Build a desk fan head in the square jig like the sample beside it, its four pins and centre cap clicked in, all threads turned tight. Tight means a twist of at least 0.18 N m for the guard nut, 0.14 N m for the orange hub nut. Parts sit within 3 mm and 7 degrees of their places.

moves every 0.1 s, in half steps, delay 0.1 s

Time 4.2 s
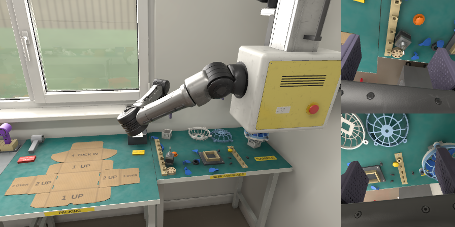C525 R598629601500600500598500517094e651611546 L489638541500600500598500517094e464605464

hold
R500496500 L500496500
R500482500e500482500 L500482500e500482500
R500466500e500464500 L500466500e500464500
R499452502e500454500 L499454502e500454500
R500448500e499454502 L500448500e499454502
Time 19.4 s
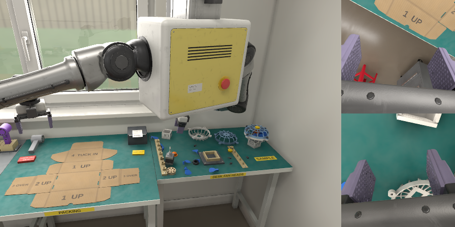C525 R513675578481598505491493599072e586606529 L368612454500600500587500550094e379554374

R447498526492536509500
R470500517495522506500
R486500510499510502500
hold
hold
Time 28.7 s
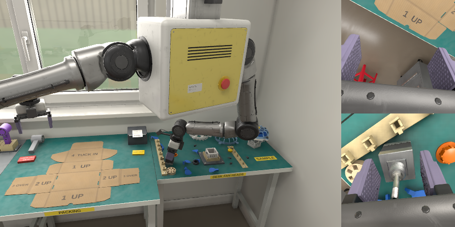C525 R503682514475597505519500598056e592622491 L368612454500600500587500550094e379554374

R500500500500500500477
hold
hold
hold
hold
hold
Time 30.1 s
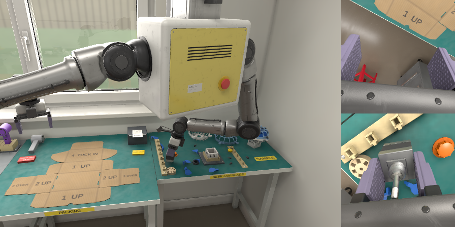C525 R505676515475597505518500598042e594621491 L368612454500600500587500550094e379554374

R577426519500486500500
R601448524500482500500
R616474525499480498500
R621492526500478500500
R621500528500478500500e597402525
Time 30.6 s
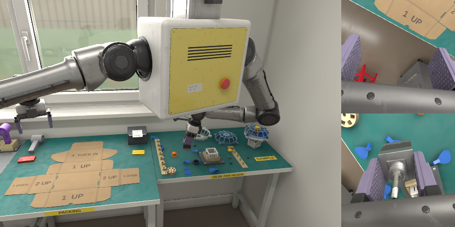C525 R529661520475597501503500600042e616607500 L368612454500600500587500550094e379554374

R621500528500480500500
R614506526500480500500
R604512525500482500500
R572520518500488500500
R538524509500492500500
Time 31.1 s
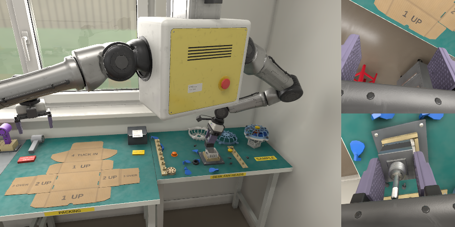C525 R560664527475597496485500599042e638579507 L368612454500600500587500550094e379554374

R515518502
hold
hold
hold
R498518499
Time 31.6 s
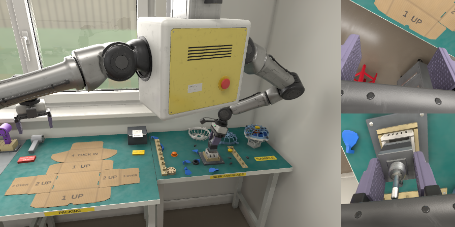C525 R563667527475597495482500598042e639577508 L368612454500600500587500550094e379554374

R499540498
R499548498
R500544500
R500536500
R500524500
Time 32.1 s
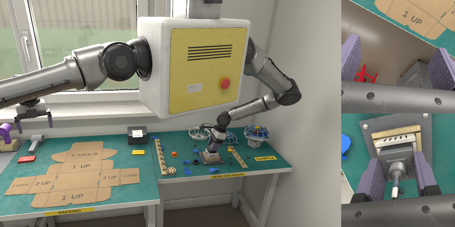C525 R563677527474597495482500598042e636583506 L368612454500600500587500550094e379554374

R500512500
hold
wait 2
R500502500500500500510
R500502500500500500508
hold
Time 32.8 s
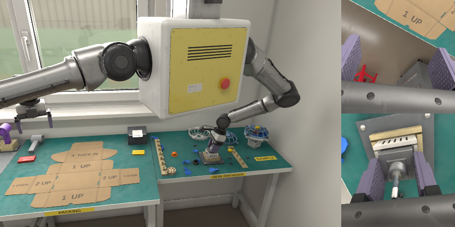C525 R563679527474597495482500598042e635585505 L368612454500600500587500550094e379554374

hold
hold
hold
hold
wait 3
R500476500
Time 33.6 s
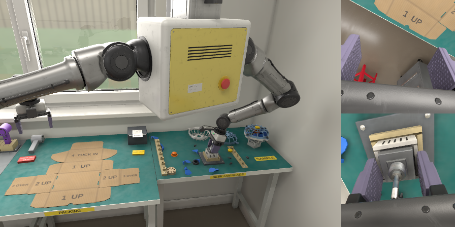C525 R563679527475597495482500598050e635585505 L368612454500600500587500550094e379554374

R500452500
R502430501
R499422498499502498465
R497432497497508497500
R492452494494514493500
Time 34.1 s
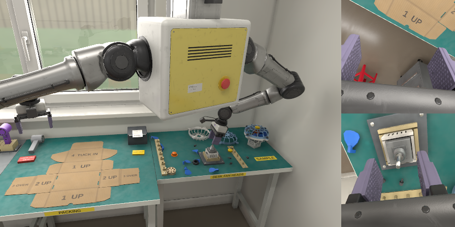C525 R563663527475597496484500599050e639576509 L368612454500600500587500550094e379554374

R489470493494518493500
R487482491493522492500
R479488485487538483500
R466492479482558474500
R458500473481574466500
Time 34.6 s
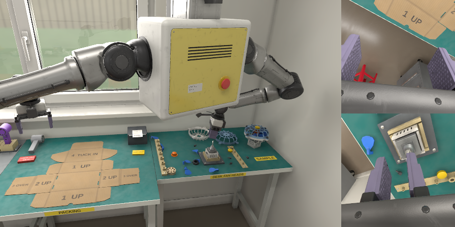C525 R559656524485599492511510599020e639577509 L369612454500600500587500550094e379554374

R455508470484582461500e433610459
R455526470488582460500
R457546469492580459500
R461566474497572461500
R468574478500558466500
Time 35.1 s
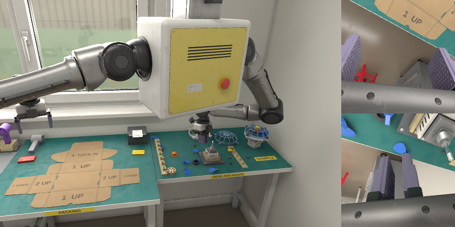C525 R547664517511598481578503562015e620604499 L368612454500600500587500550094e379554374

R479560485501540477500
R489538491502524485500
R497518497
R499506498499502498500
hold
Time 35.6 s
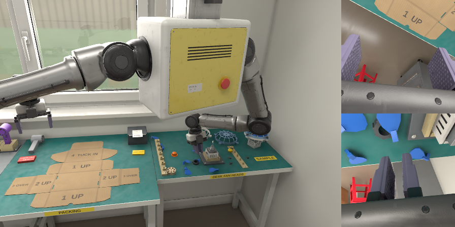C525 R542675514521595477591489539015e606615492 L368612454500600500587500550094e379554374

hold
R504518499499498504500
R507536496498496507500
R508544493496494507500
R507542494
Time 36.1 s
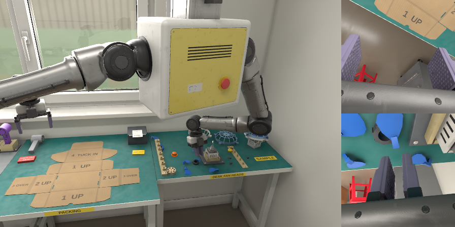C525 R543681513519595476591492541015e606615491 L368612454500600500587500550094e379554374

R505536494499498502500
R505526494499498502500
R503514497
hold
hold
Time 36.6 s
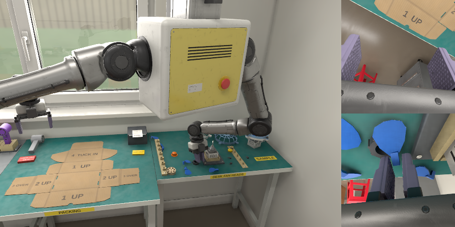C525 R545688512517595475590495543015e606616490 L368612454500600500587500550094e379554374

R498498501500500500492
R500500500
R500500500
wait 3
R500500500500500500497
hold
hold
R499480502502504499500
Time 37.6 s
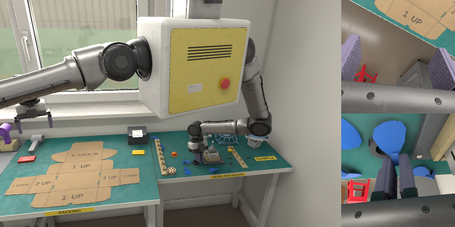C525 R544688512517595475590495543008e606616490 L368612454500600500587500550094e379554374

R494460508502514499500
R485458526504538499500
R475468543508562498500
R469482551507578496500
R468494553503584495500
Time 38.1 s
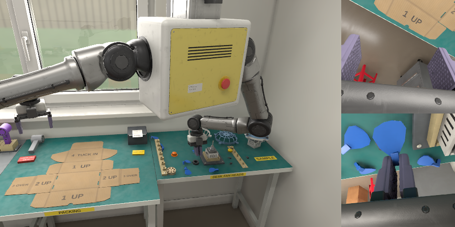C525 R541680517511596475598493517008e605617489 L368612454500600500587500550094e379554374

R467500556500586494500
R467500556500586494500
R467500556496584493500
R469500555494584493500
R467500556491584492500
